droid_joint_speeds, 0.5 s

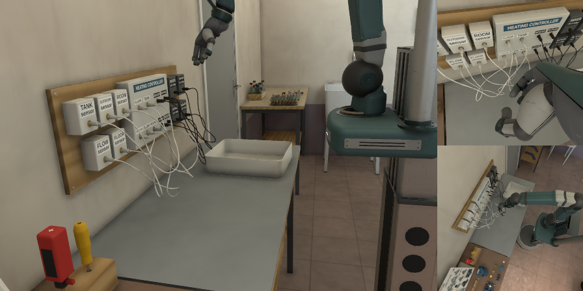R joints -13 -3 108 48 67, 516 146 511, 2 57 -82, 70 -59 -40, 12, tips 17 28 106, 18 66 108, 6 44 74. Torso joints 757. Base. Camera 173 1135 566, 28 -92 -28, -96 -28 -5

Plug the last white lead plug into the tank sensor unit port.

[0.25, -0.32, 0.00, 0.42, -1.10, 0.87, 0.000, 0.000, 0.000, 0.000, 0.000, 0.000, 0.000, 0.000, 0.000, 0.000, 0.000, 0.000, 0.000]
